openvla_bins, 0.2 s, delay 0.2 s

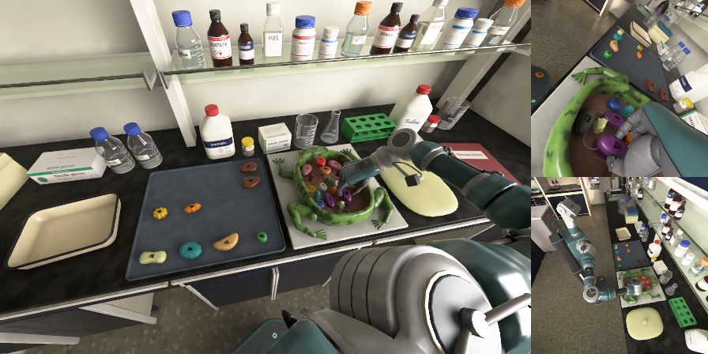R 271 53 675, -1 64 77, -100 2 -2, 13, tips 15 28 124, 15 66 126, 7 44 66, -10 41 58, -21 41 53. Base. Head -38 49. Camera 602, 0 -65 -76

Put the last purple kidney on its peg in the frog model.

128 130 131 128 128 128 0 128 128 128 128 128 128 128 128 128 128 128 128 128 128 128 128 128 128 128 128
